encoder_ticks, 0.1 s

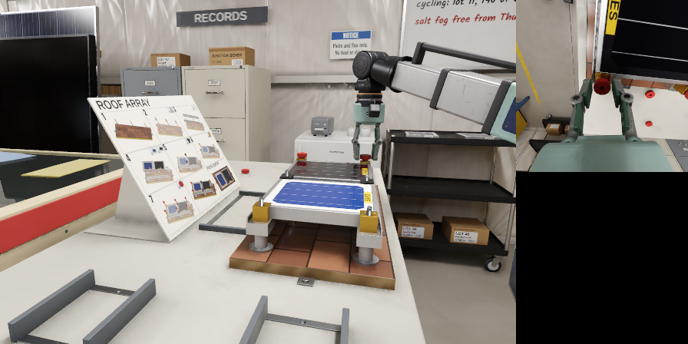R joints -53 105 102 102 0 -105 35, 437 510 993, 0 0 -100, -31 95 0, 34. Torso joints 557. Base. Camera -542 378 1157, 89 41 -22, 42 -91 0
1446,3244,102,102,2047,852,2442,34,557,0,0,2048

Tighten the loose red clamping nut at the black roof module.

1446,3244,101,101,2047,853,2055,34,557,0,0,2048
